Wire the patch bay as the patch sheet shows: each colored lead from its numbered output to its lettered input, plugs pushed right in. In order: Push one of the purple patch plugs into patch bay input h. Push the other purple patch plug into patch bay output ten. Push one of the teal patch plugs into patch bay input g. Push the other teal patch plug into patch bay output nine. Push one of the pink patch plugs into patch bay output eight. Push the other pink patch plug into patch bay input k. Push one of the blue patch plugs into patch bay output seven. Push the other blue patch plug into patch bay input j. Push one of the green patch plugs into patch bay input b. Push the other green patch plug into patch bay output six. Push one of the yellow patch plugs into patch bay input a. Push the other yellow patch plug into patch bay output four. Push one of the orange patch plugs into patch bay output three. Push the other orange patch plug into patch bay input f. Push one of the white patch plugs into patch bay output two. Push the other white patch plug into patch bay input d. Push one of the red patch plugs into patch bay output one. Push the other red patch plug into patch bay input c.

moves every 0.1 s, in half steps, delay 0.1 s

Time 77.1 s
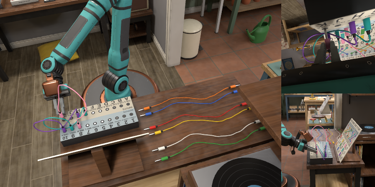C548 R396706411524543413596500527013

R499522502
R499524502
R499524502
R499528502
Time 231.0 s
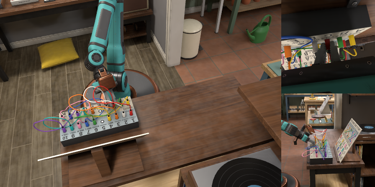C548 R454713427538557427589500546012

R500500500
R500498500
hold
hold
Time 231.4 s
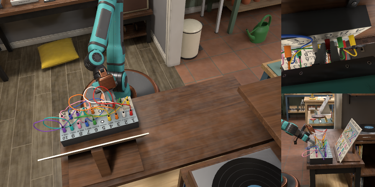C548 R454713427537559428589500547012

hold
R500498500500500500513
hold
hold
hold
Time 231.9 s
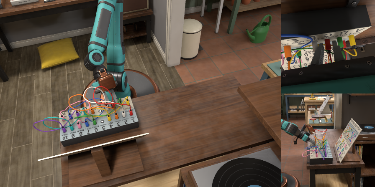C548 R454713427537559429589500547025

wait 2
R489480521
R478462543
R465442567
R459434578502502501500
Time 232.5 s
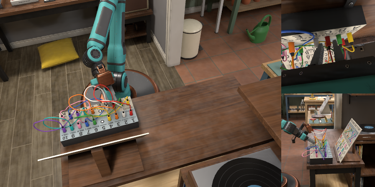C548 R450707433538559429588500547025

R454426584504508502500
R450420587507514504540
R450420580512520506540
R454426569517524506540
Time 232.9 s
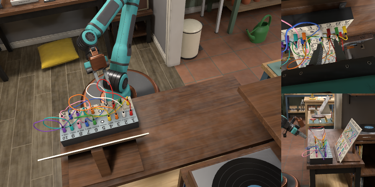C548 R442694448532562428591500541052

R461436555517524505525
R466446542515524506500
R478464526509516503500
hold
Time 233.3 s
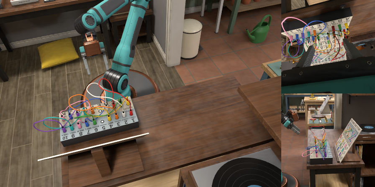C548 R436684457520569430596500528077

R495496503
hold
hold
hold
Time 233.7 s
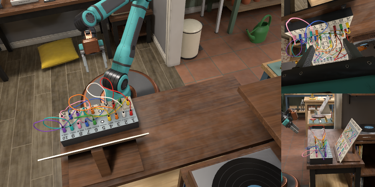C548 R436683457519569430596500527077

hold
R497500497
hold
hold
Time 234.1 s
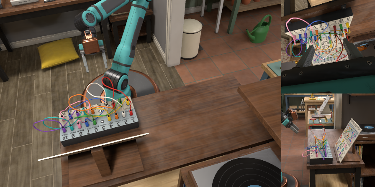C548 R436683457519569430596500527077

hold
hold
hold
hold
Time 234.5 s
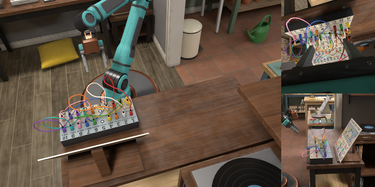C548 R436683457519569430596500527077

hold
hold
hold
hold
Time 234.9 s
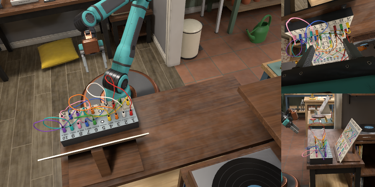C548 R436683457519569430596500527077

hold
hold
hold
hold
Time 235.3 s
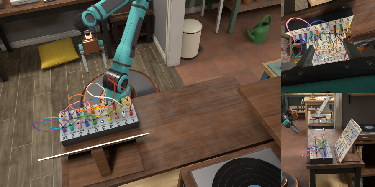C548 R436683457519569430596500527077

hold
hold
hold
hold
